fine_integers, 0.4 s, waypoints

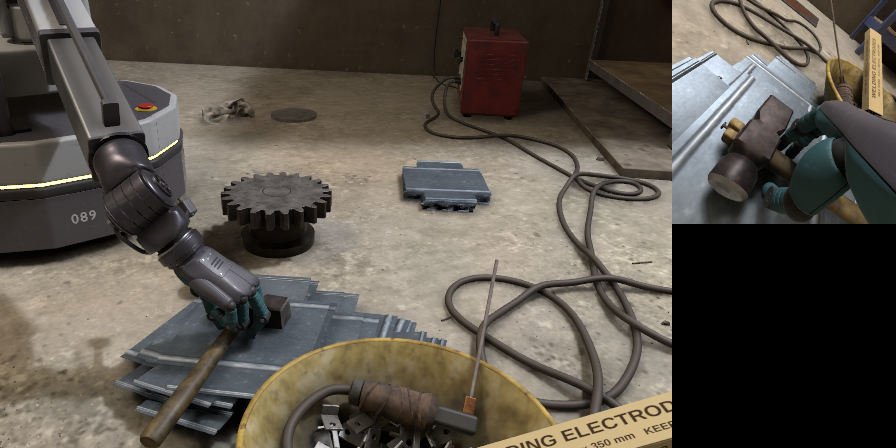R 105 -770 66, 8 5 -100, 64 -77 1, 37, tips 15 21 122, 24 74 123, 6 73 122, -8 31 78, -18 32 71. Camera -172 -1395 558, 53 73 -43, 81 -58 2
10504,-77020,6624,-29281,-10660,-1394,3730,1506,2095,12190,2376,7384,12310,624,7266,12234,-829,3120,7845,-1823,3211,7070

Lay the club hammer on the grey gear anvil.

10565,-76983,6724,-29238,-10636,-1392,2328,1518,2796,12189,2377,6391,12315,631,6630,12303,-883,3125,7815,-1768,3236,7099
